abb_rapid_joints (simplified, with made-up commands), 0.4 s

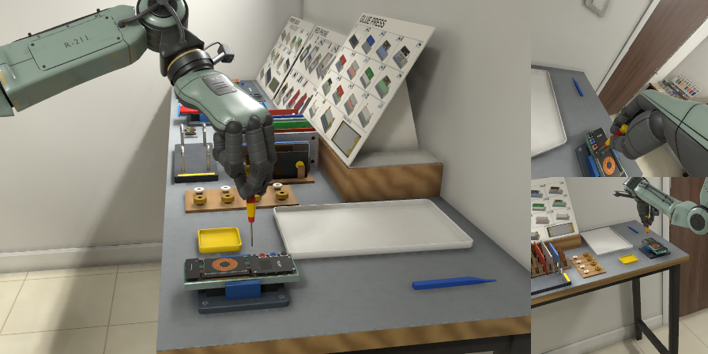R joints 4 12 96 -41 -91 68, 591 -174 151, 6 -11 -99, 19 -97 12, 1, tips 21 45 148, 31 67 151, 8 62 149, -14 50 69. Torso joints 824. Base. Camera 245 -787 425, 49 80 -35, 85 -52 0
MoveAbsJ [4.1,11.7,95.6,-41.5,-90.8,68.5], v10, fine, tool0;
g_MoveTo 0.7;
Set_thumb [21.4,44.7,148.4];
Set_index [31.0,66.6,150.5];
Set_middle [7.9,62.3,149.4];
Set_ring [-13.7,50.4,69.3];
Set_torso [824.2];
Set_base [0.0,0.0,0.0];

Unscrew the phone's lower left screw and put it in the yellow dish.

MoveAbsJ [2.7,25.1,75.7,-44.5,-110.4,97.5], v200, fine, tool0;
g_MoveTo 0.0;
Set_thumb [22.5,50.1,147.0];
Set_index [29.9,60.8,148.5];
Set_middle [8.0,62.4,149.6];
Set_ring [-13.7,50.4,69.9];
Set_base [-0.1,0.0,0.0];
